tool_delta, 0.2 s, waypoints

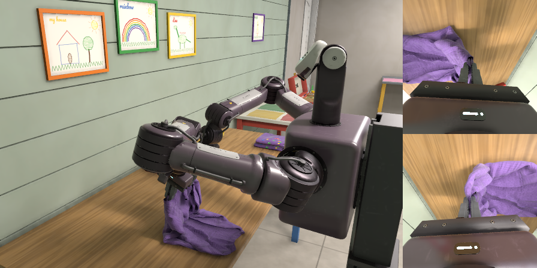R -45 549 1119, -38 92 7, 80 37 -48, 5. L -108 549 1013, -24 92 31, -80 -37 48, 7. Base. Camera 1486, 0 31 95, 100 0 0

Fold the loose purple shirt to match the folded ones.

R500500499501500500495 L500500499500500500499 B536500499
